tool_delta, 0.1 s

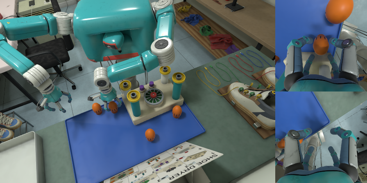R -440 667 447, 0 100 0, -55 1 84, 66, tips 0 -40 123, 40 0 123, 0 40 123, -39 0 123. L -209 753 496, 0 100 0, -94 0 34, 60, tips 0 37 123, 37 0 123, 0 -37 123, -37 0 123. Base. Camera 1631, -7 80 60, 100 9 0

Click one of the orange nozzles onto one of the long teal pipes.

R500500500500500500501t500500500i500500500m500500500r500500500 L499500516500500500492t500496500i495500500m500505500r504500500 B500500500
